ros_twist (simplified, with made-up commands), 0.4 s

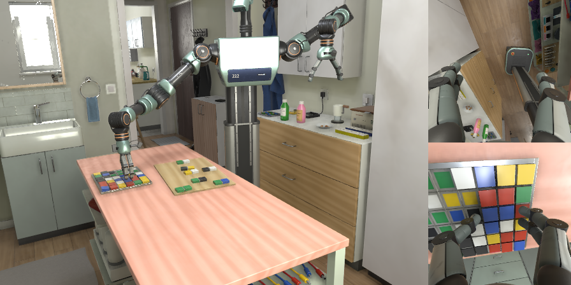R 467 -626 45, 11 4 -99, 94 32 12, 66, tips 0 -42 146, 12 40 147, -12 41 147. L 314 325 392, 0 0 -100, 0 -100 0, 126, tips 0 75 145, 12 -74 147, -12 -74 147. Base. Camera 1974 -424 564, -96 12 -26, 13 99 -4

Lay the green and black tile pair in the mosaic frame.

right_twist: {linear: {x: 0.049, y: 0.210, z: 0.032}, angular: {x: -0.04, y: 0.15, z: -0.06}}
right_gripper: {position: 0.072}
right_thumb: {thumb_x: 0.000, thumb_y: 0.000, thumb_z: 0.000}
right_index: {index_x: 0.000, index_y: 0.003, index_z: 0.000}
right_middle: {middle_x: 0.000, middle_y: 0.000, middle_z: 0.000}
left_twist: {linear: {x: 0.000, y: 0.000, z: 0.000}, angular: {x: 0.00, y: 0.00, z: 0.00}}
left_gripper: {position: 0.126}
left_thumb: {thumb_x: 0.000, thumb_y: 0.000, thumb_z: 0.000}
left_index: {index_x: 0.000, index_y: 0.000, index_z: 0.000}
left_middle: {middle_x: 0.000, middle_y: 0.000, middle_z: 0.000}
cmd_vel: {linear: {x: 0.000, y: 0.000}, angular: {z: 0.000}}
